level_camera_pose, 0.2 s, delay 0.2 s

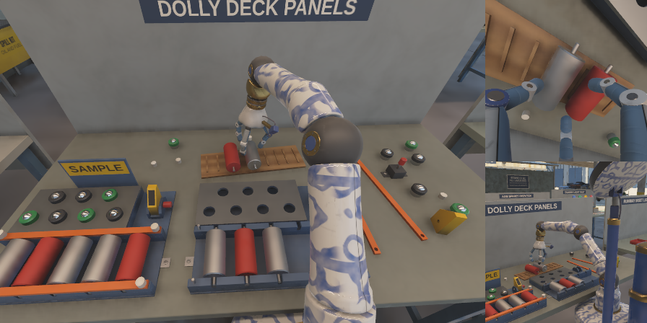R 20 486 599, -13 99 -2, -98 -13 -15, 70, tips 0 -43 146, 37 21 147, -37 21 147. Base. Camera 1418, 0 69 73, 100 0 0
R505621400487599498402487485070t500500500i500500500m500500500 B500500500

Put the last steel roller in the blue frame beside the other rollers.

R505630400486599497402485484081t500495500i505503500m495503500
